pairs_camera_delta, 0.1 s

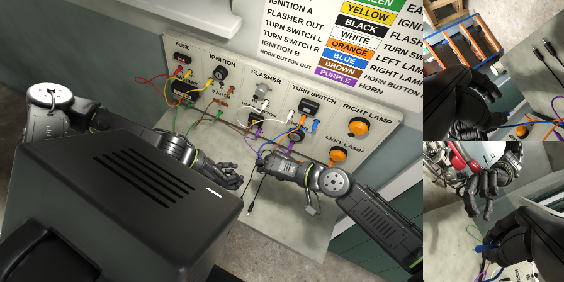R 143 77 756, -26 7 96, -89 -41 -21, 4, tips 12 29 105, 20 45 105, 6 47 105, -9 35 47, -18 35 43. L 69 87 760, 82 -16 55, -34 -91 24, 22, tips 12 -22 105, 20 -56 105, 5 -56 105, -9 -34 55, -18 -33 50. Base. Camera 868, -1 -54 -84

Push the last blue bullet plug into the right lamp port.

R: position x=+38 y=-3 z=-9 rotation rx=+6.9 ry=+11.7 rz=-13.5 grip=-4 thumb thumb_x=+3 thumb_y=+15 thumb_z=-5 index index_x=-1 index_y=-6 index_z=-2 middle middle_x=+0 middle_y=-6 middle_z=-3 ring ring_x=+0 ring_y=+0 ring_z=+0 little little_x=+0 little_y=+0 little_z=+0 | L: position x=+15 y=-2 z=-11 rotation rx=+0.3 ry=+0.5 rz=-2.1 grip=-1 thumb thumb_x=+0 thumb_y=+0 thumb_z=+0 index index_x=+0 index_y=+1 index_z=+0 middle middle_x=+0 middle_y=+0 middle_z=+0 ring ring_x=+0 ring_y=+0 ring_z=-1 little little_x=+0 little_y=+0 little_z=+0 | base forward=+0 left=+0 turn_left=+0.0
